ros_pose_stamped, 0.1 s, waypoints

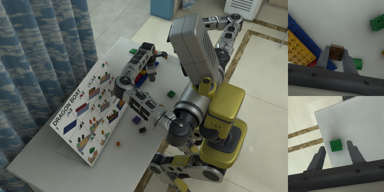R 262 -369 50, -26 2 -96, 7 100 0, 53. L 357 -149 55, -10 -6 -99, -60 80 1, 31. Base. Camera -128 811 1274, 30 -54 -79, -88 -48 0
right_pose: {position: {x: 0.2620, y: -0.3689, z: 0.0503}, orientation: {x: -0.034, y: -0.990, z: -0.004, w: 0.134}}
right_gripper: {position: 0.0535}
left_pose: {position: {x: 0.3566, y: -0.1492, z: 0.0550}, orientation: {x: 0.316, y: -0.947, z: 0.016, w: 0.056}}
left_gripper: {position: 0.0309}
base: {forward: 0.0000, left: 0.0000, turn_left: 0.000}

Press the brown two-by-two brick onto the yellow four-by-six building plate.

right_pose: {position: {x: 0.2618, y: -0.3689, z: 0.0498}, orientation: {x: -0.038, y: -0.990, z: -0.005, w: 0.134}}
left_pose: {position: {x: 0.3748, y: -0.1486, z: 0.0592}, orientation: {x: 0.397, y: -0.916, z: 0.021, w: 0.050}}
left_gripper: {position: 0.0209}
base: {forward: 0.0003, left: 0.0000, turn_left: 0.000}
